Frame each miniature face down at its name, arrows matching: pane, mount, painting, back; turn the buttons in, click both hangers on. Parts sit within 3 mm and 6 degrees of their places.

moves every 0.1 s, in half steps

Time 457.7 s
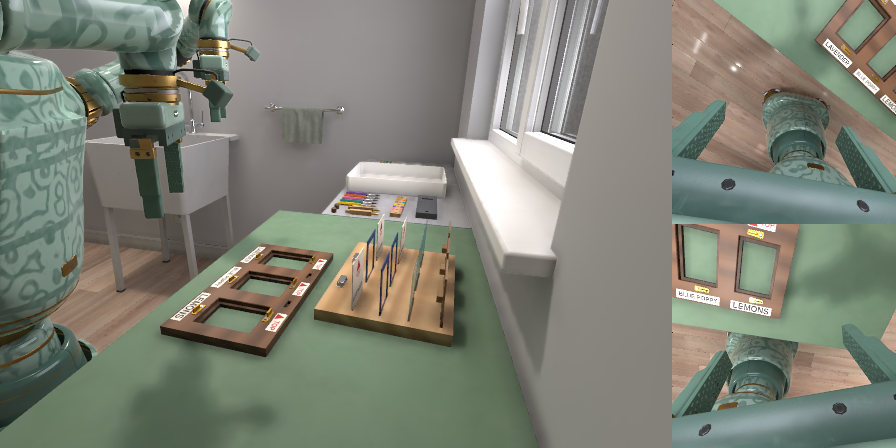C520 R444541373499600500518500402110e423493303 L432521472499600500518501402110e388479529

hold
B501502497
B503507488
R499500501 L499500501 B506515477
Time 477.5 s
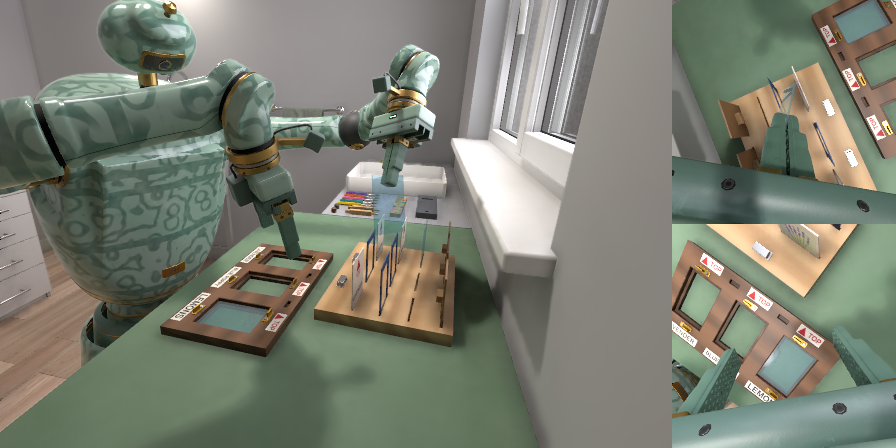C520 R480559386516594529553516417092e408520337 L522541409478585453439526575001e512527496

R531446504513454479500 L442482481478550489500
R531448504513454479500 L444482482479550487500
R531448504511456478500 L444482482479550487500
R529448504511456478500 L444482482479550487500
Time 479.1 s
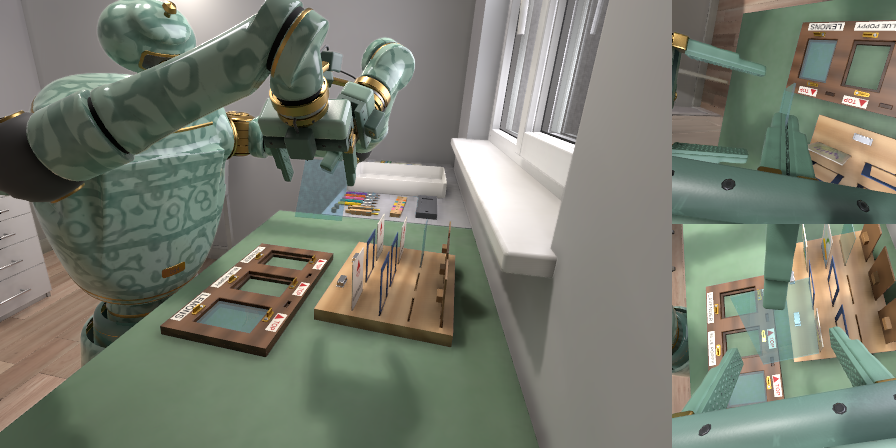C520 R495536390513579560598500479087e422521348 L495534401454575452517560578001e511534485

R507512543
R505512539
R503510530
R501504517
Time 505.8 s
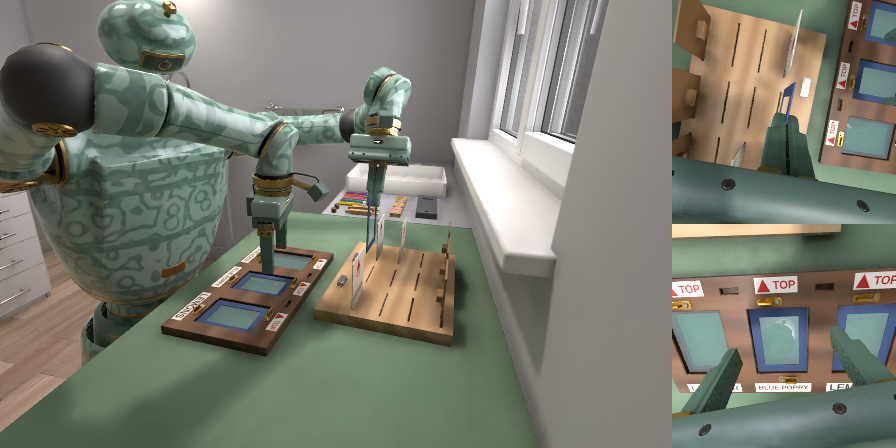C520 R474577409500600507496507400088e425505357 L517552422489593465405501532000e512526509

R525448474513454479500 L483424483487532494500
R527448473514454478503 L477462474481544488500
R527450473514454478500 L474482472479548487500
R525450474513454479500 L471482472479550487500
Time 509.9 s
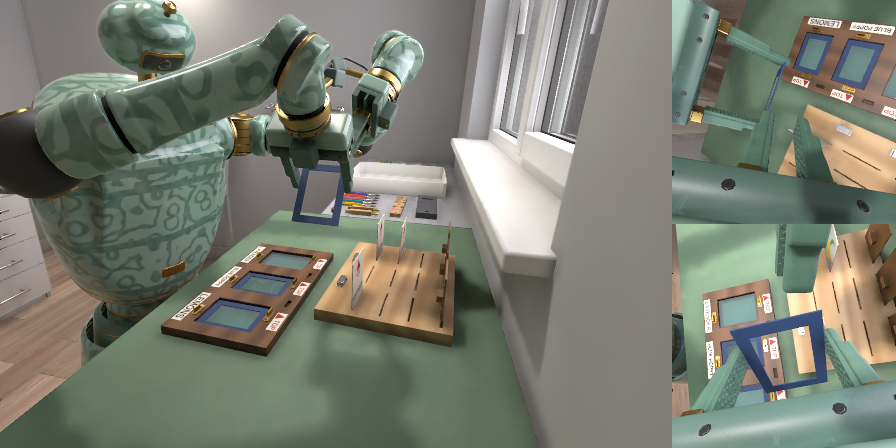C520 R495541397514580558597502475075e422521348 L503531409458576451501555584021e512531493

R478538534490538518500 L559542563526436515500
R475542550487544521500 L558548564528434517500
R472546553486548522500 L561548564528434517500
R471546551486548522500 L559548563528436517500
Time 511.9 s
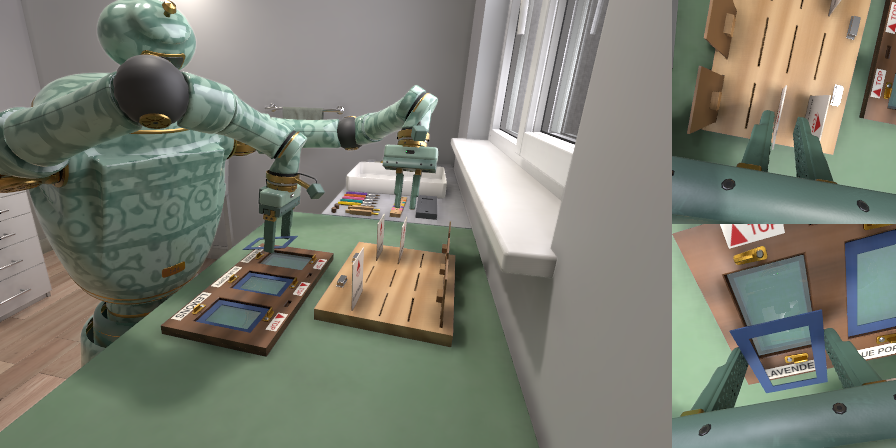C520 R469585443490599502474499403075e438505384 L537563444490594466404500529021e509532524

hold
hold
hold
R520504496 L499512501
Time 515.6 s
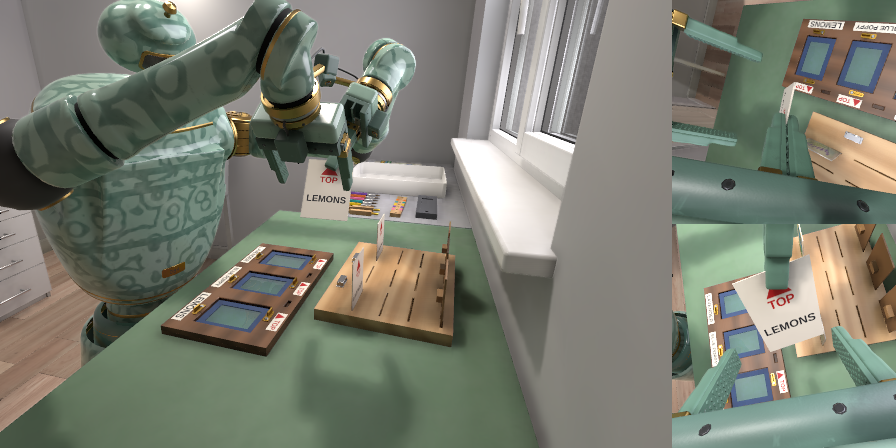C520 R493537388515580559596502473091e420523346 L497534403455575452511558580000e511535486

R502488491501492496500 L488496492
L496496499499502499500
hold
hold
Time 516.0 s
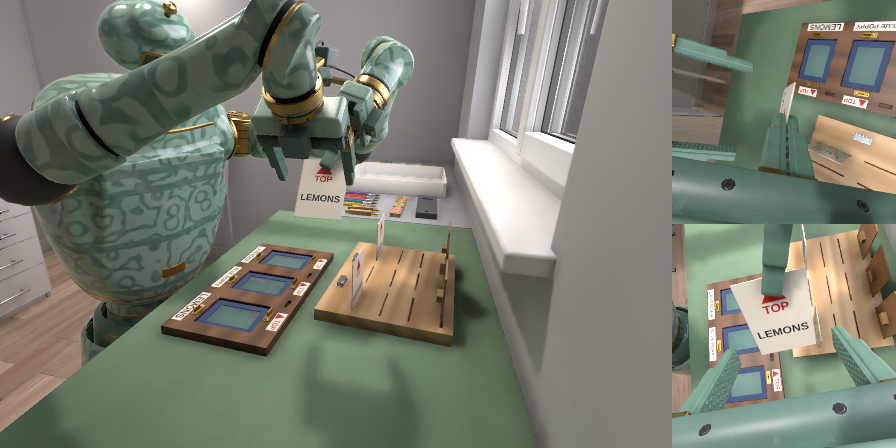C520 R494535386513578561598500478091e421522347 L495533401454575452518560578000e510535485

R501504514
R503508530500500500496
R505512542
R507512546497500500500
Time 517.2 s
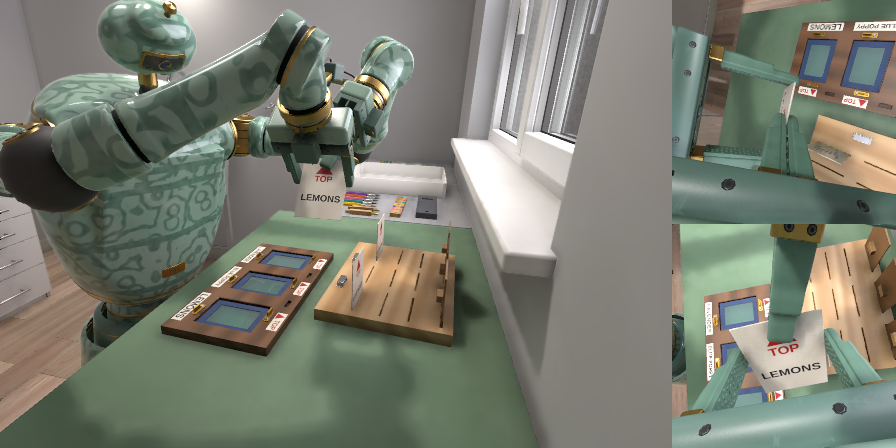C520 R496539399514579560598499478075e425525350 L495533401454575452517560578000e510535485

hold
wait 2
L499496501
L506482511
R499502499 L517472520501496501504
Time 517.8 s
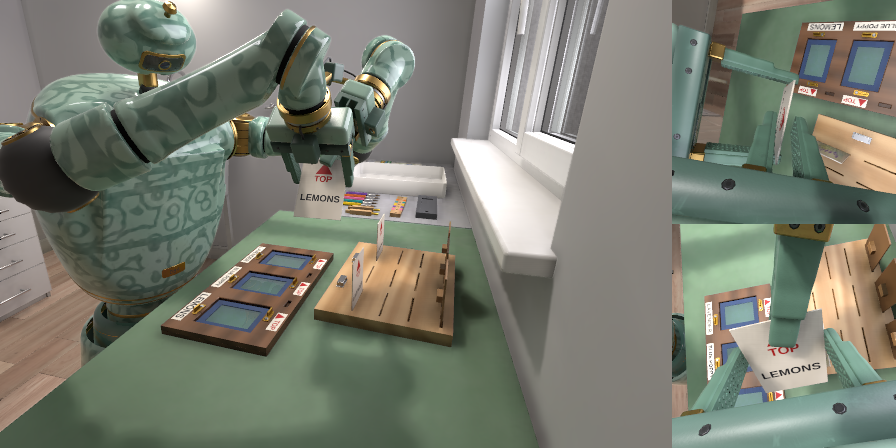C520 R496539399514579560598500478075e425525350 L495533401454575453517560578016e511534485

R492510488499504501500 L524484516507478507500
R484522475496510504500 L527506505518456510503
R475534477492524512500 L524528494525442514500
R465538488490538518500 L519542490528436517500
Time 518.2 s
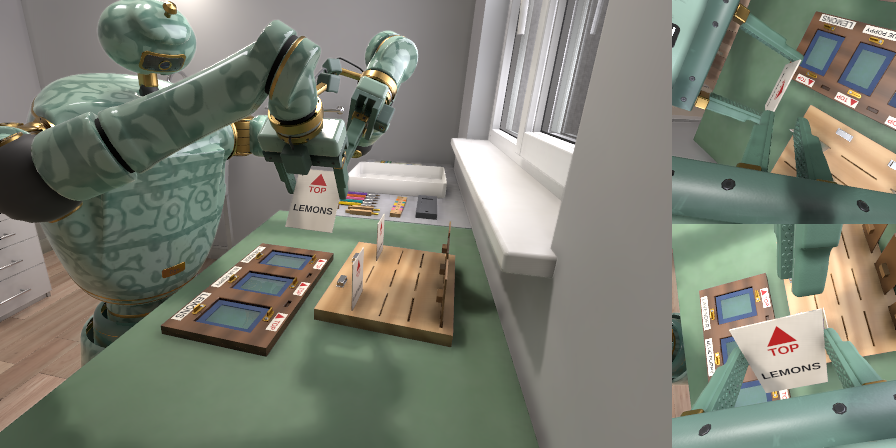C520 R493544395515581556595503469075e421527345 L501533403462578450490551586021e511531489

R458542493487546521500 L518548489527434518500
R457544491486548522500 L518548489526434515500
R455544490487548523500 L518548489528434517500
R454544491487550523500 L516546490528434517500
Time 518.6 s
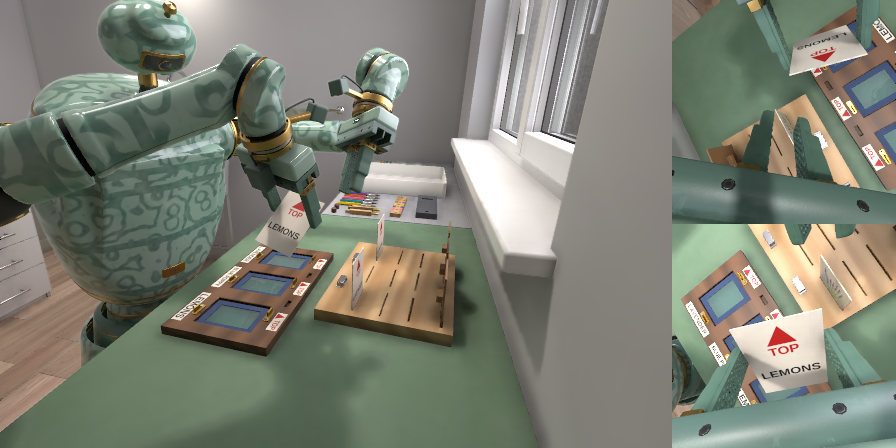C520 R484553393519589541577513437075e412525339 L505544400477584452443528577021e512530491

R453546490486550525500 L518548489528432517500
R454544491486548525500 L516548490526434515500
R454544491486550525500 L515548492525440514500
R451544492487550523500 L511546494521448513500
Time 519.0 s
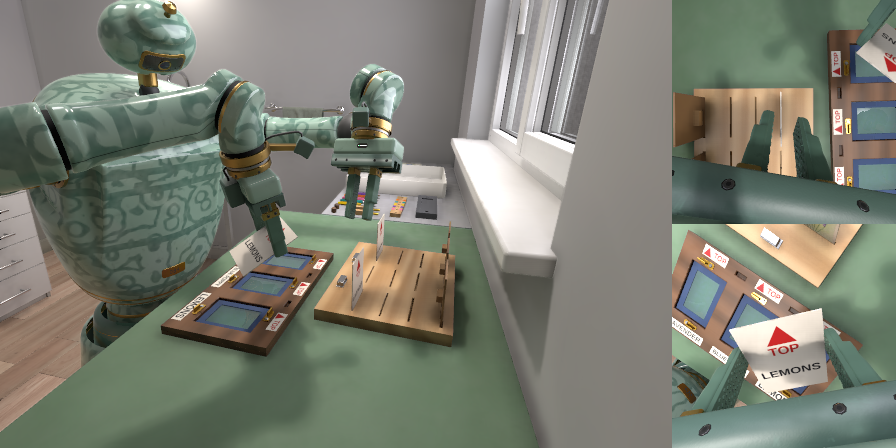C520 R475562391515595526550516415075e408520336 L509554398487591460413508548021e511527488

R451544492487550523500 L505544497513464509500
R451542492484550524500 L501538499507484504500
R451542494484548524500 L501522501
R450542493487548523500 L499506501
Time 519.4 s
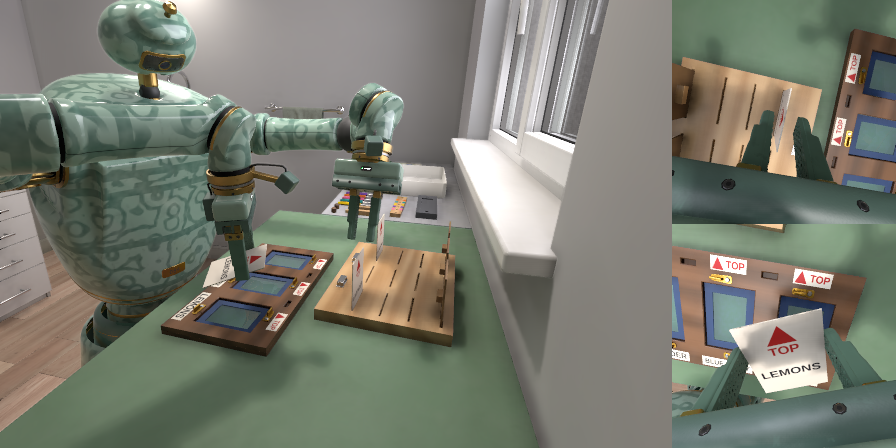C520 R464573389503599510507510401075e406515337 L510563397490594466404500528021e511528486

R453538493489546522500
R457536494488542519500
R473536497492528515500
R484534500495514509500
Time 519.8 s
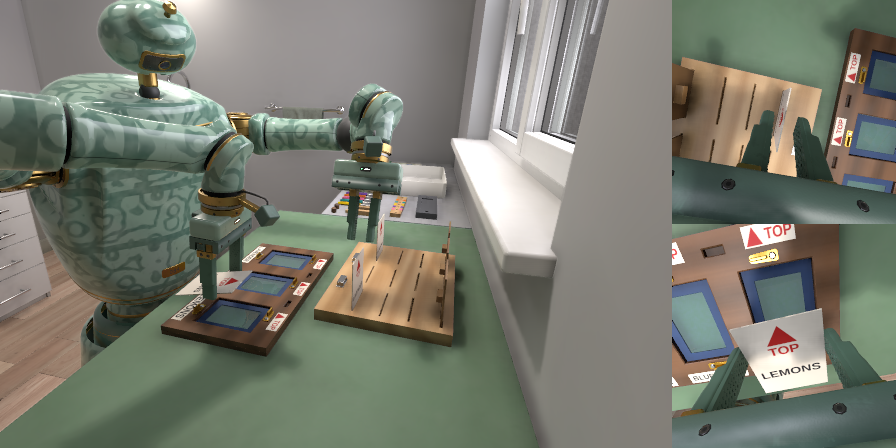C520 R455582388491600503477501403075e407513338 L510563397490594466404500529021e511528486

R493522499497506503500
hold
R499498501
hold
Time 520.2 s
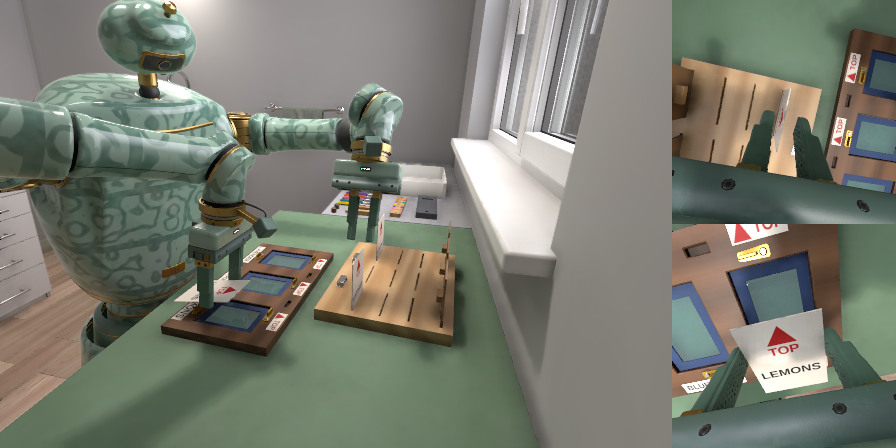C520 R454585388490599502474499403075e408514338 L510563397490594466404500529021e511528486

R503500500 L500502500
R518506495501500501500 L499512501
R535512491 L499524501499500501495
R542522489501500501500 L500534503
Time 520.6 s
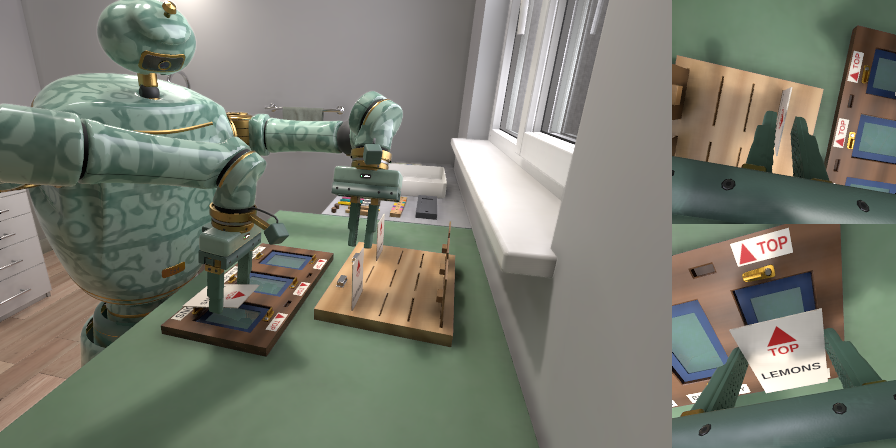C520 R459587386489599503474500403075e410515339 L510567397489593466404499529016e511530487

R536530489 L500538503
R518528495 L499534501
R503520500 L499526501
R496512502 L499514501
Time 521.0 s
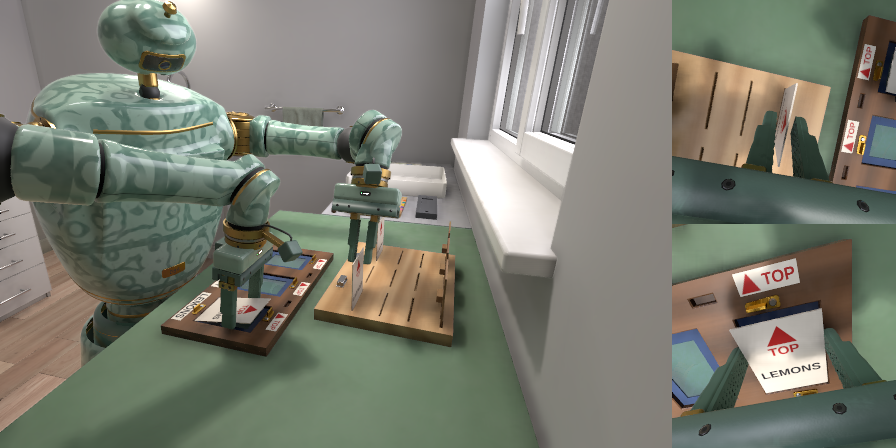C520 R463593385488599503474500403075e413520340 L510574398489593466404499529016e511535488

R497504500500502500509 L497504500500500500484
hold
R499498501500500500500
L499498501
R499494501 L499494501
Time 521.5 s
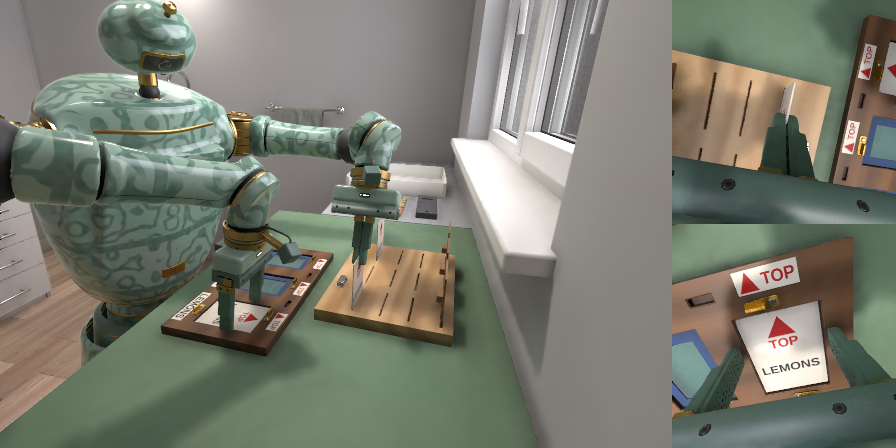C520 R463593385488599503474500404084e413520340 L510574397489593466404499529000e511535488

R500478500 L499478501
R500460500501498499504 L499456501
R508444499504486493500 L499432501
R518436500506472487503 L497414500
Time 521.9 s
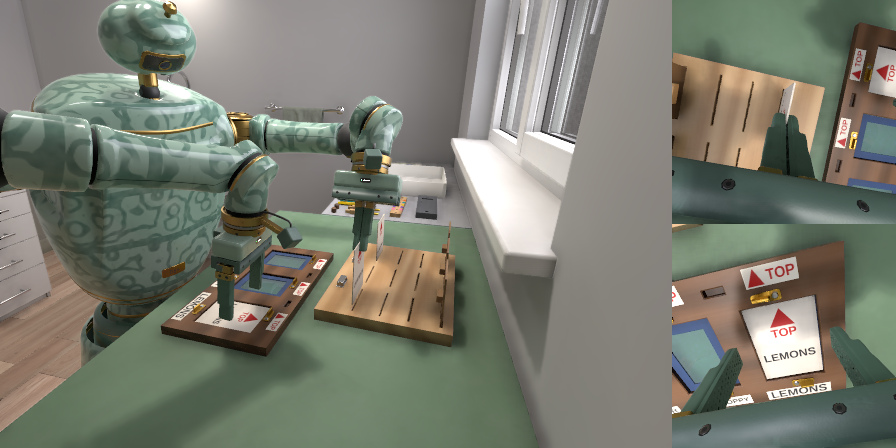C520 R464585385491599504478502402088e412516340 L510565398489593466404499529000e511530487

R528440501510462482500 L497398500497508500500
R533446502513458479500 L494396500493516496500
R533450502513456479500 L489428501487530491500
R533450502514454478500 L485464502481544488500
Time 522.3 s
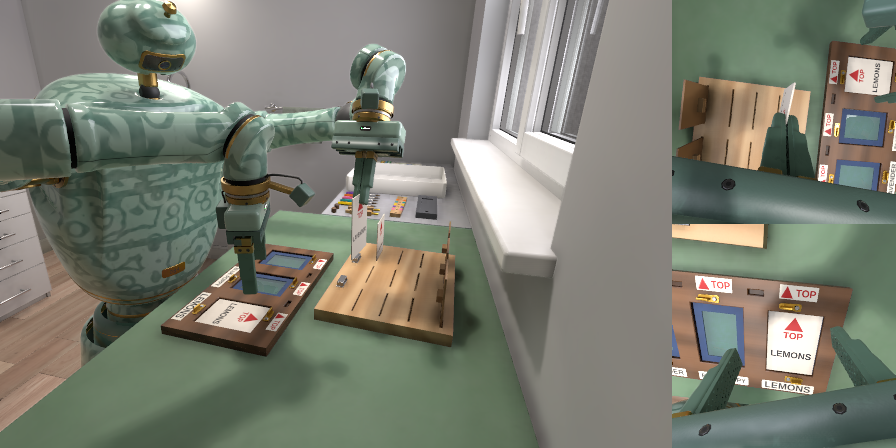C520 R470574385501599511505511401089e409516338 L509547398488592463407503537000e510521486

R533450502513454477500 L483484504479550487500
R534448501513456477503 L482484503479550487500
R533448502511456478500 L479482503479550487500
R531450504513454479500 L480482504479550487500
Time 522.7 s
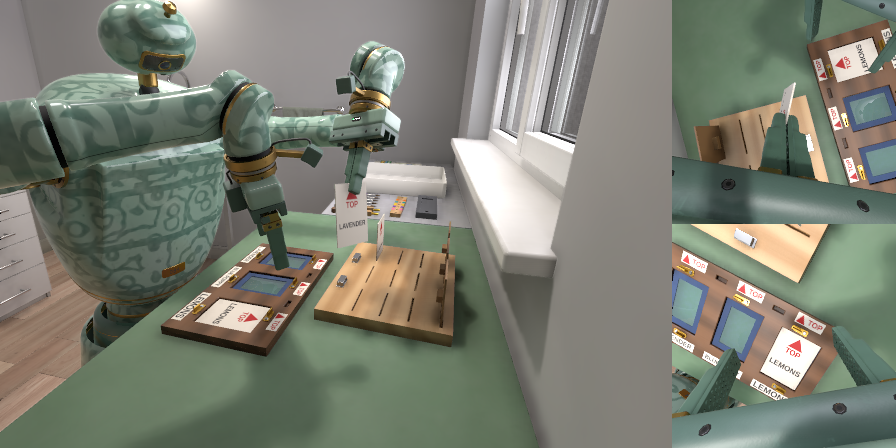C520 R478562385513596525545517412092e408520337 L505542398480586454431521569000e511526489

R530448505514454478500 L483484504479550487500
R531446504513454477500 L480484504479550487500
R530448502513454477500 L478482504478550489500
R529448504513454477500 L480482504477552487500
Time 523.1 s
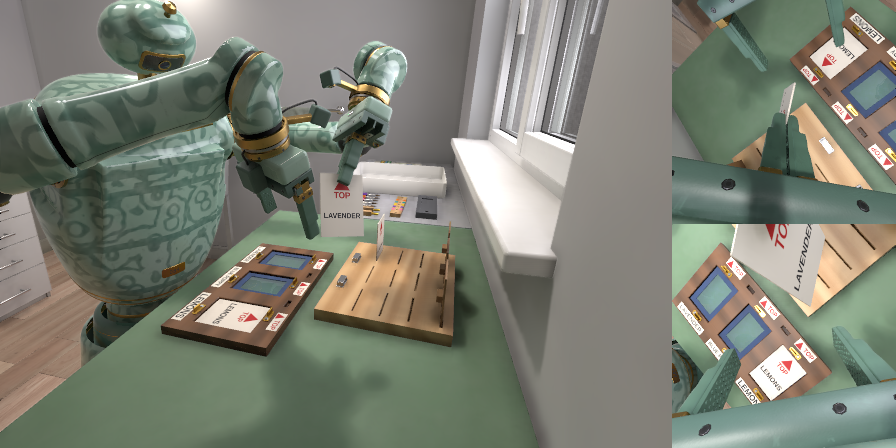C520 R484552386517591538571515432092e411523338 L502539399471582450459537584000e511531489

R529448504511456478500 L480484504478550486500
R529448504513456479500 L479482506479548487500
R526450504513458479500 L481482507481546488500
R523456501512464481500 L485486505482542490500
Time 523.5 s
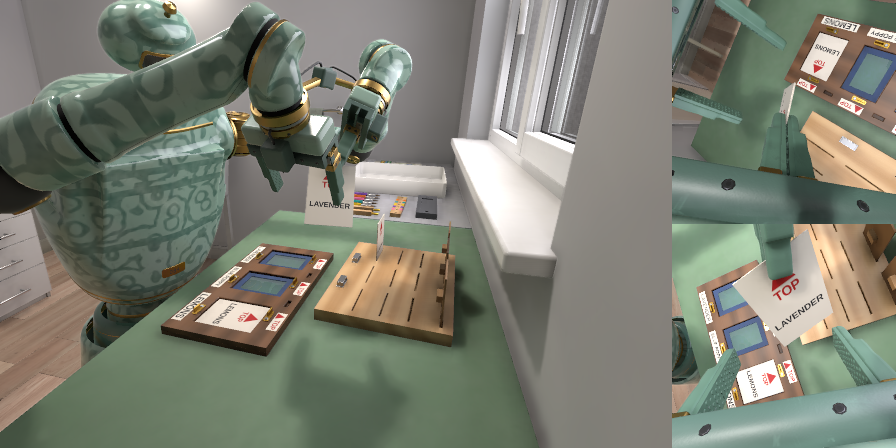C520 R491541386516583553592508461092e418523343 L498535400460577450496553584000e511534486

R517468502508474485500 L488490505487532491500
R509478502504482490500 L490492505491520495500
R503488503 L493496502496510499500
R501494501501498499500 L497498500499504499500
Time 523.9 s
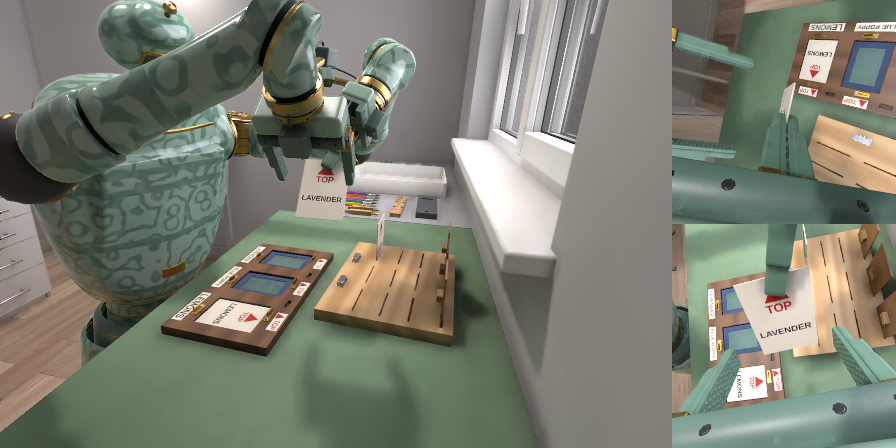C520 R494535387513579560598500479092e421521347 L495533401453574452517561578000e510535485

hold
hold
R501504514499500499497
R505510528
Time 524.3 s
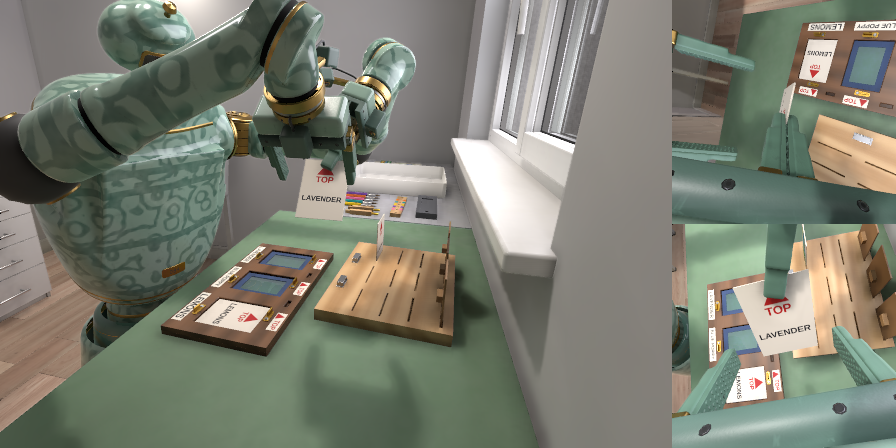C520 R494535388513579560598500479089e422522347 L495533401453574452517561578000e510535484

R507512541499500501497
R507514543499500501496
R507514538
R506510529
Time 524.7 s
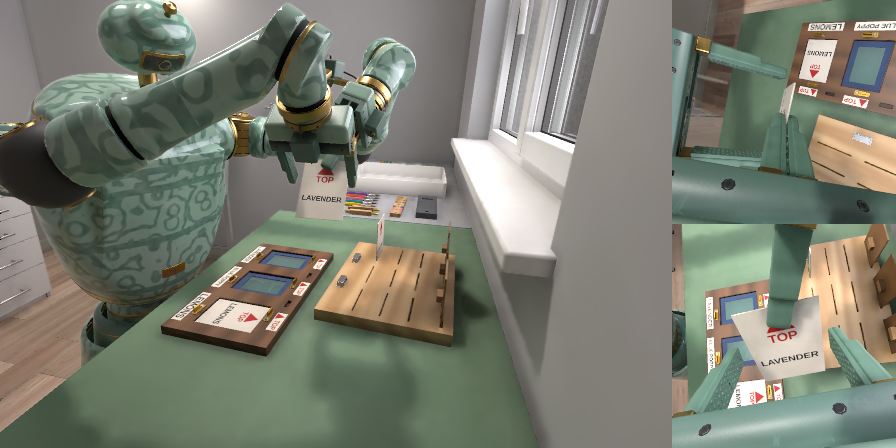C520 R496538396513579560598500479085e424524350 L496533401453574452517561578000e510535484

R501504517
R499498507500502497488
hold
R497498500500500500500 L500498500500500500516
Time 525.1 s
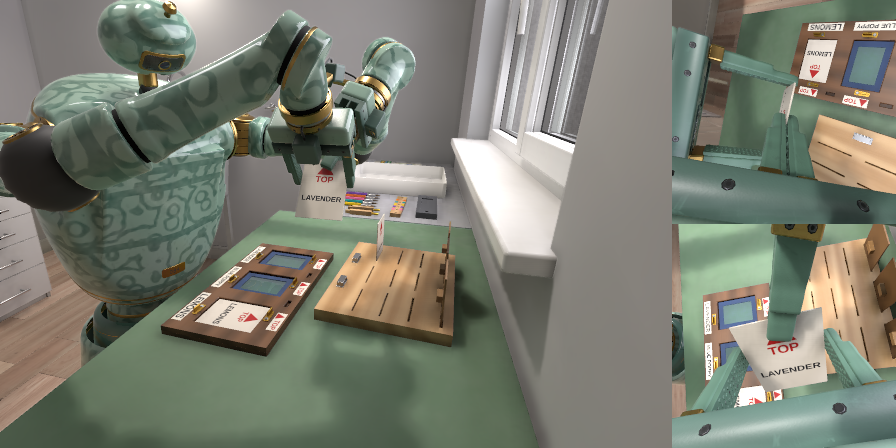C520 R497539398514579560598499478075e425524350 L495533401453574452518561578000e510535484

hold
R499498501500500500497
hold
L500496503
L508484512
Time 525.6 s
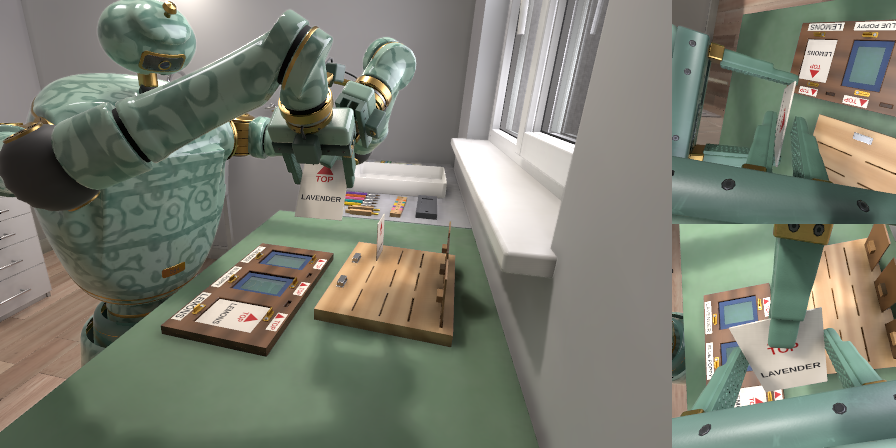C520 R496539398513579560598500479075e425524350 L496533401453574452517561578016e510535484

R499500499 L519474524501494501504
R493512493499504501500 L530484542509478505500
R488524489496512504500 L540504557518458510500
R482534508492526512500 L544526565525444514500
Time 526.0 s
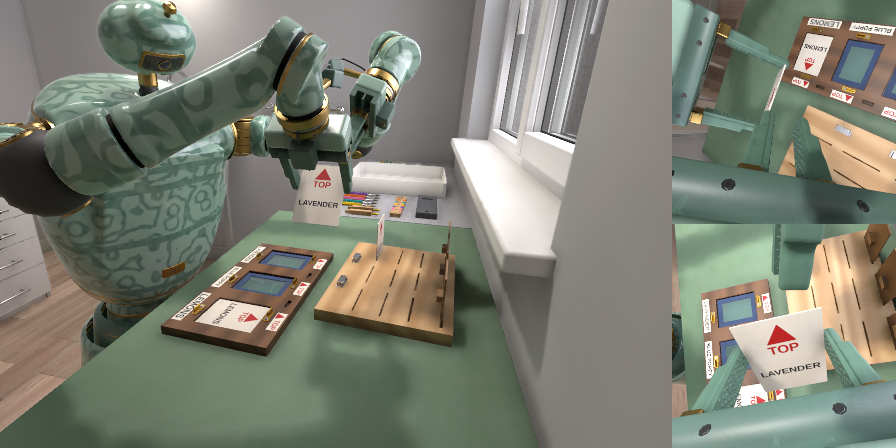C520 R496541397514580559597500476075e423526348 L501530407457576451506557582020e512532494

R477538535490538518500 L541540568528438517500
R473542548489546522500 L540548570528434517500
R472544553487548523500 L540548570528434517500
R471548551487550523500 L541548571528432517500
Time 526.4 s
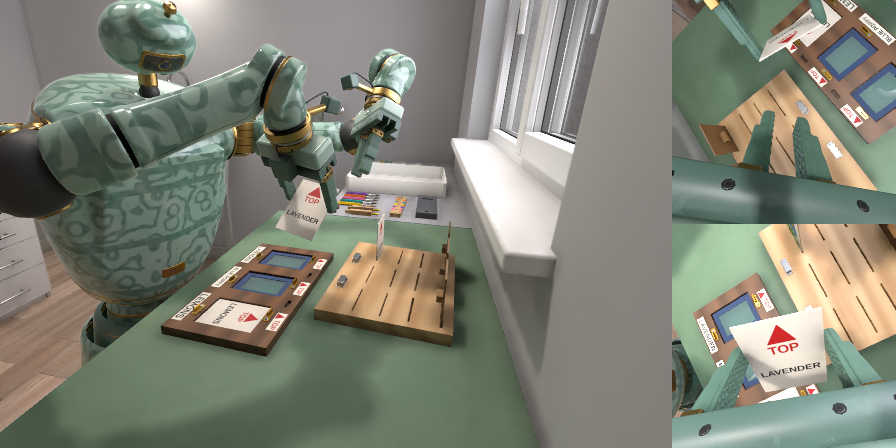C520 R491550405518586547585510448075e421524346 L510540422472582449460538583020e512533512

R471546551486548522500 L538548571528434517500
R469544553486548522500 L538548571529434518500
R469544553486550525500 L538548571529434518500
R468546552486552525500 L537548567526438515500
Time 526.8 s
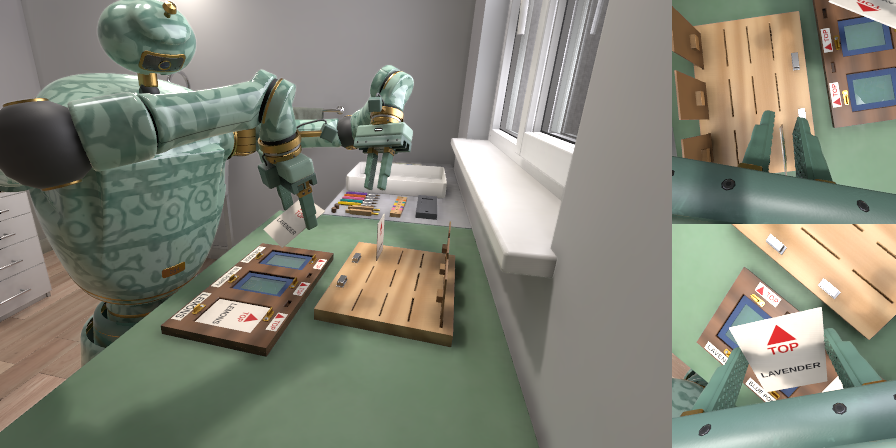C520 R485560416517594530558515420075e424517351 L519550437484589457419513557020e509531526

R468544552487550523500 L529546558523448513500
R466544550487550523500 L518544537515468508500
R466544550487550523500 L507538517507486504500
R466544553486550522500 L500522506
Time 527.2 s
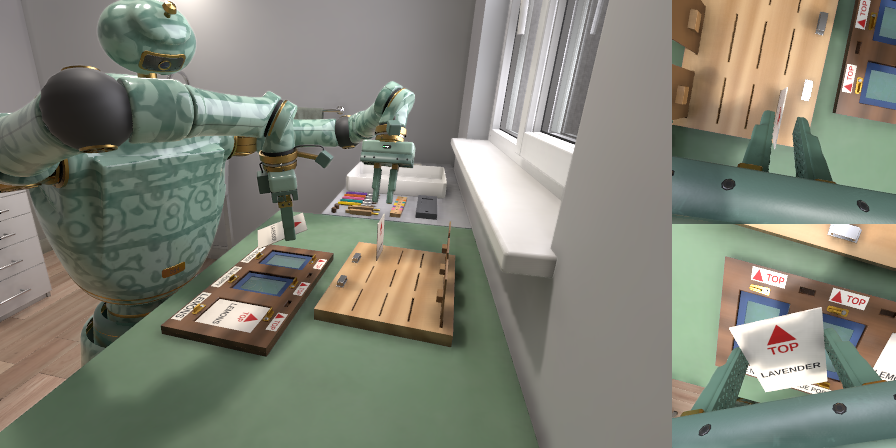C520 R477571429506599513516512402075e431509363 L525562448489593466404500529020e507532532

R468542552486548522500 L499506501
R468538549487546521500
R472536544488542519500
R481538531494530513500
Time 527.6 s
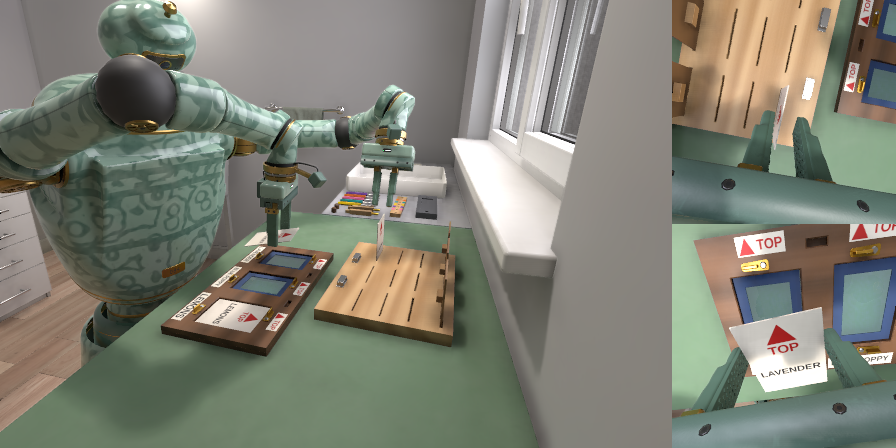C520 R470580440493600503481502402075e437505379 L525563448489594466404499529020e507533532

R490534518498516506500
R495520506
R497506503500500500500
hold
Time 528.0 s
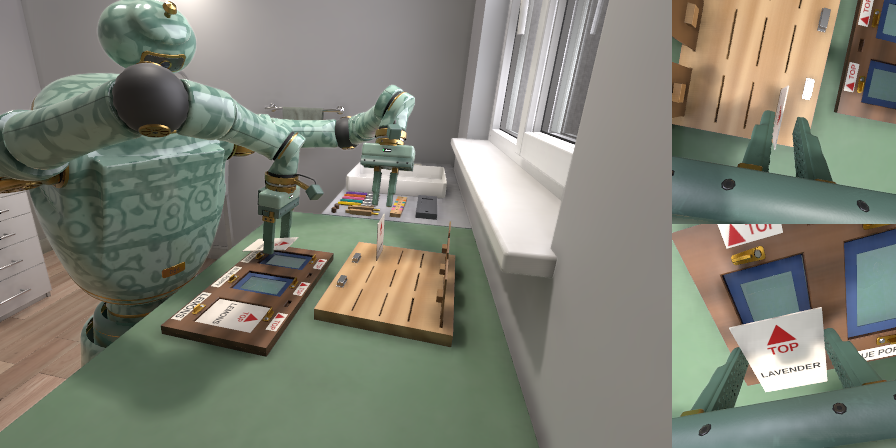C520 R469585442490599502474499404075e438507382 L525563448489594466404499529020e507533532

hold
R517504496501500501500 L500512500
R536510492503500503500 L501528499500500500496
R542520492503498503500 L501538499
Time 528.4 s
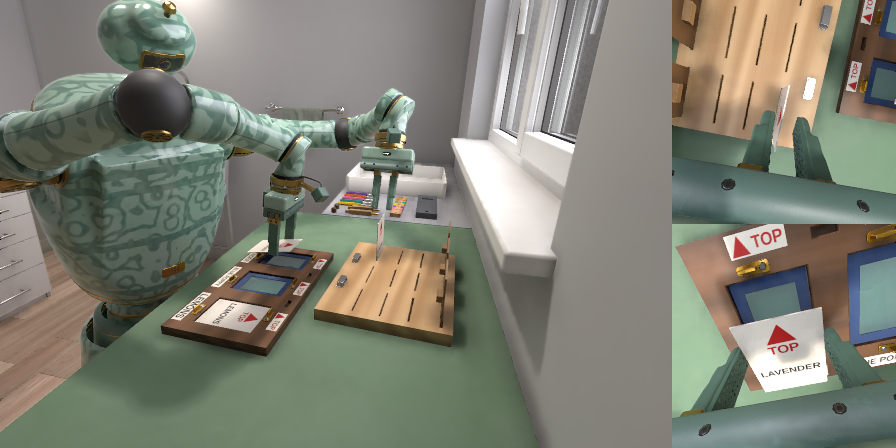C520 R471586442489599503474500404075e439510383 L525565448489594466404500529020e507534532

R536528492501498501500 L501540499
R518526497 L500534500
R503520500500500500500 L500526500
R496510502 L499514499
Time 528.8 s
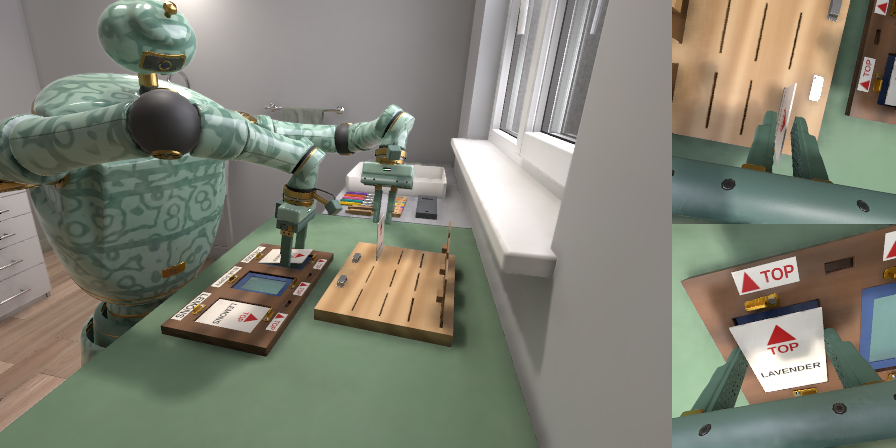C520 R477592441488599504475501403075e441516384 L525573447489594466404499529016e506537533

R497502500500500500509 L500504500500498500484
hold
hold
hold
R500496500 L497496500
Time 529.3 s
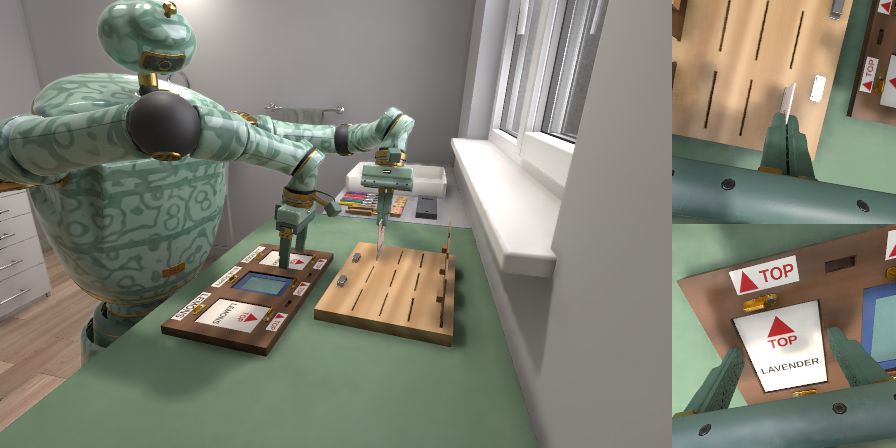C520 R477593441487599504475501403084e441516384 L525574447489594466404499528000e506538533

R500480500 L497478500
R500460497501498499504 L497456500
R503444484504486493500 L499432499
R509436468506474487500 L497416497499502499500
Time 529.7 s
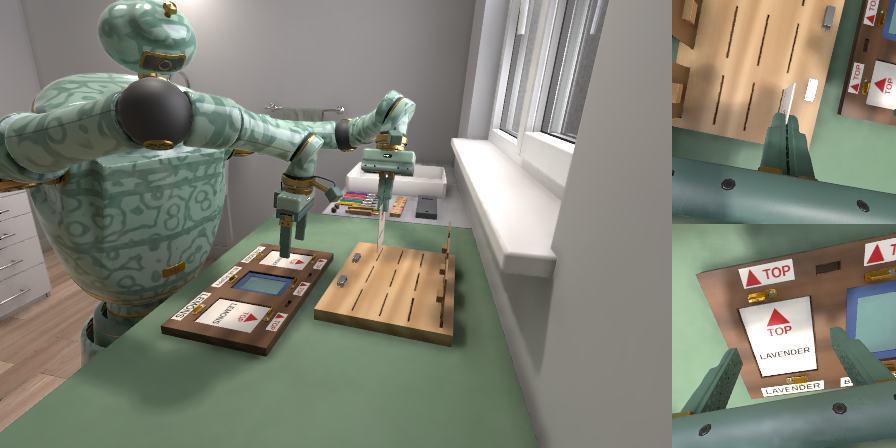C520 R478583438491599505482503402088e439512381 L525563447490593466404499528000e507534531

R514440454510464482500 L494400492497508497500
R518446446513458479500 L487396481493516496500
R519450445514456478500 L476428463488530492500
R518450444514454478503 L468462448484544488500
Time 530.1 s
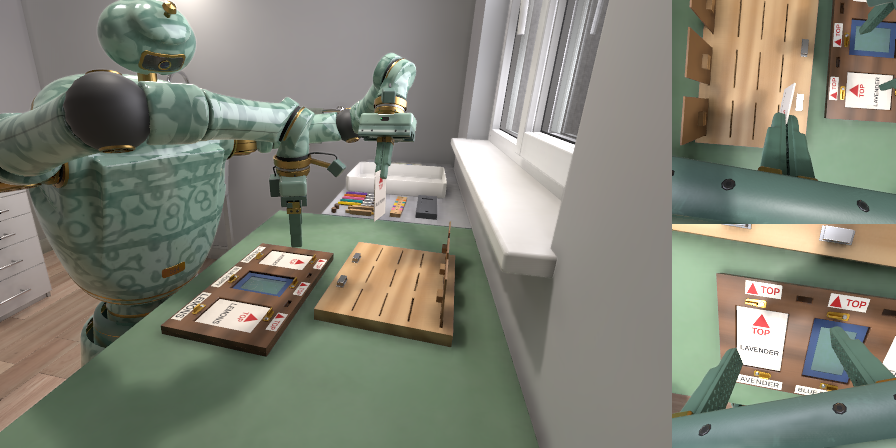C520 R482573428502599513510513401088e433511366 L523546443488592463408505540000e509527526

R518450444513454479500 L464482441479550487500
R518450444511454478500 L462484440477552487500
R518448446513456477500 L464482441478550486500
R517448448514456478500 L464482441479550487500
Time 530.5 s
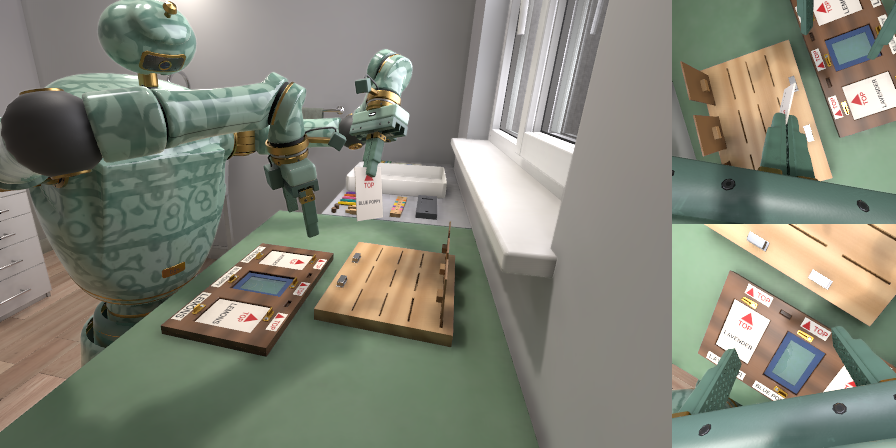C520 R486561414514595528549518415091e425516353 L514542429480586453435524572000e511530517

R515448447513454479500 L462482443478550489500
R516450445511454478500 L461484444478550489500
R515448447513454477500 L463482446479550487500
R515448447513454477500 L461482444479550487500
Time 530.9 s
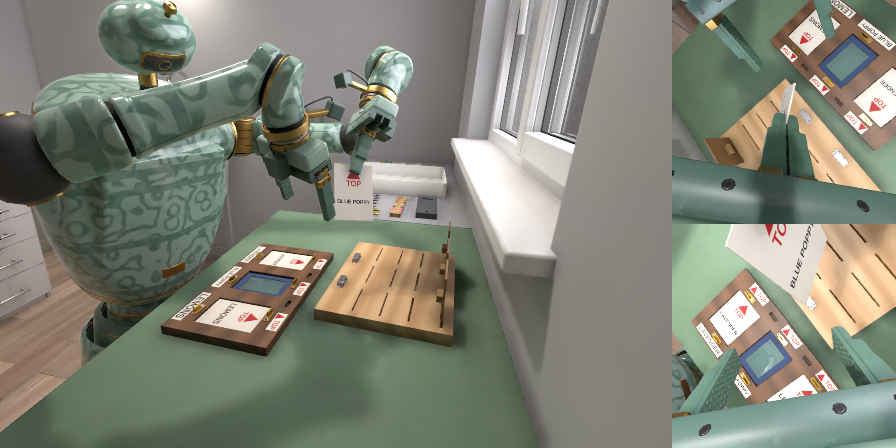C520 R490550402517589542578514438091e420521346 L506538416469581450469541586000e512533505

R515446447513454477500 L462482443478550486500
R514448448513456479500 L463484446478550486500
R512450450512460481500 L464484450479546487500
R512458457510464482500 L467484455482540490500
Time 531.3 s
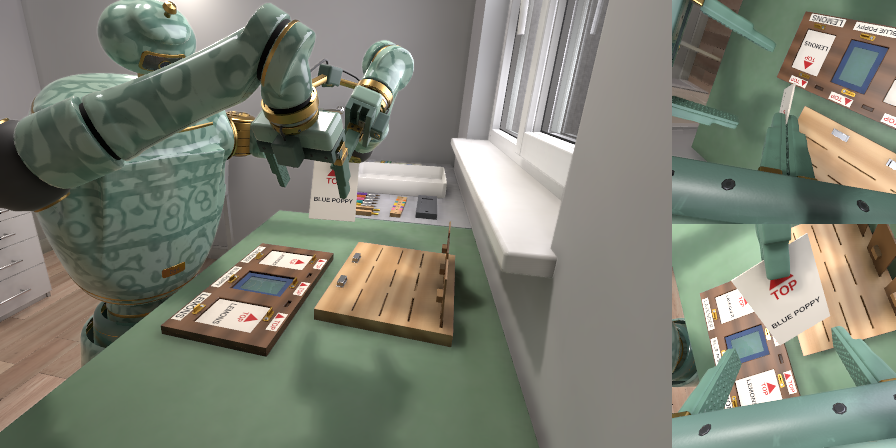C520 R493539390515581556594505467091e420523345 L498535405458576451505556583000e512535491

R507468471508472485500 L475488468487530494500
R503478481504482490500 L483492480491520495500
R501488490 L491496489494510498500
hold
